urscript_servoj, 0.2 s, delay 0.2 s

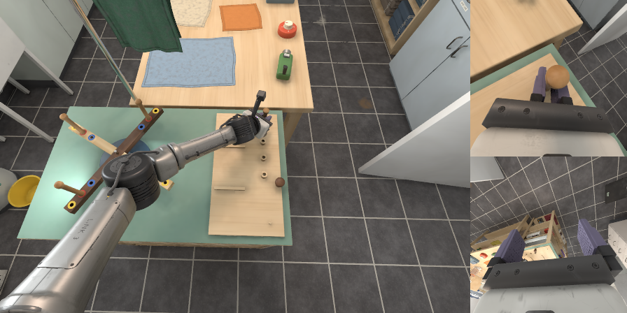R joints 125 24 61 122 -115 -84 129, 38 -608 479, 7 -12 -99, -97 20 -10, 94. L joints 58 4 -86 56 28 -23 -139, 672 -90 65, 64 -51 -57, -63 -78 0, 13. Torso joints 753. Base. Head 2 66. Camera 219 2 739, 41 1 -91, 3 -100 0
servoj([2.1770, 0.4266, 1.0693, 2.1294, -2.0073, -1.4684, 2.2442]) # right
rq_move(0) # right
servoj([1.0084, 0.0775, -1.5044, 0.9701, 0.4889, -0.3973, -2.4260]) # left
rq_move(221) # left
set_torso([0.753])
set_base([0.000, 0.000, 0.0000])
set_head([0.0345, 1.1517])

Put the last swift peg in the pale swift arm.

servoj([1.0132, 0.1862, -1.4586, 1.1970, 0.4223, -0.5418, -2.3537]) # left
rq_move(255) # left
